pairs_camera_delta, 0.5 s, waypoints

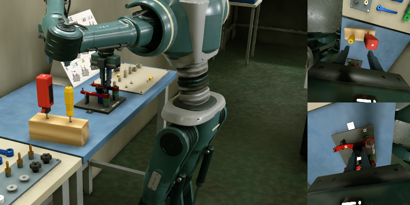R -197 -80 1852, -4 92 39, 93 18 -33, 14. L -310 -135 1470, -4 92 38, -93 -18 32, 56. Base. Camera 734, 4 -92 -39

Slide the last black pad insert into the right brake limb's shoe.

R: position x=+0 y=+1 z=+0 grip=+15 | L: position x=+0 y=+0 z=+0 | base forward=+0 left=+0 turn_left=+0.0
